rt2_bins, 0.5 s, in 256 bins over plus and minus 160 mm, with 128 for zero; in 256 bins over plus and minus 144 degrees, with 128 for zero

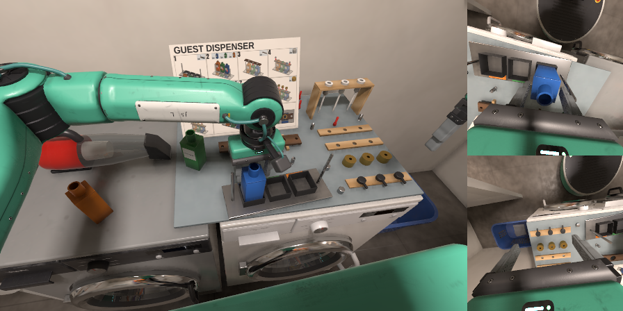R 351 -537 244, 0 0 -100, 0 100 0, 110. L 431 -126 129, 0 0 -100, -2 100 0, 62. Base. Camera 130 -19 566, 64 -13 -76, -20 -98 0

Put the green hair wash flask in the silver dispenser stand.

0 128 128 128 128 128 128 0 146 145 169 128 128 147 112 128 128 128
